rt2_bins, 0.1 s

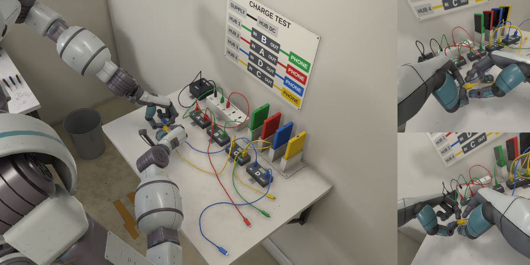R 565 168 848, 21 83 -51, 97 -23 3, 14, tips 21 34 153, 23 82 155, 9 55 93. L 572 197 840, -5 -34 -94, -99 15 0, 1, tips 24 -43 133, 27 -73 136, 9 -55 80. Base. Camera 73 -696 1882, 41 55 -73, 80 -60 0

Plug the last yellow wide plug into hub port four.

0 128 128 128 128 127 127 242 128 129 128 128 128 128 128 128 128 128 128 128 128 128 128 255 128 128 128 128 128 128 128 128 128 128 128 128
